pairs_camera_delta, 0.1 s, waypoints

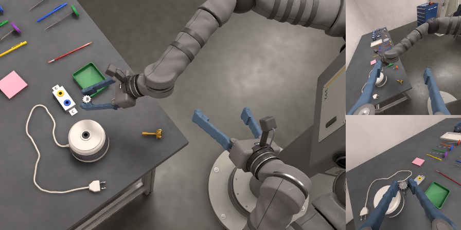R -255 -47 1208, -88 19 44, -1 -93 37, 28. L 117 1 961, -40 -57 72, 89 -4 46, 124. Camera 1305, 7 -35 -93

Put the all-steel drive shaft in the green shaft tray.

R: position x=+7 y=-79 z=+73 rotation rx=-1.6 ry=+11.0 rz=+17.8 grip=-10 | L: position x=+0 y=+0 z=+0
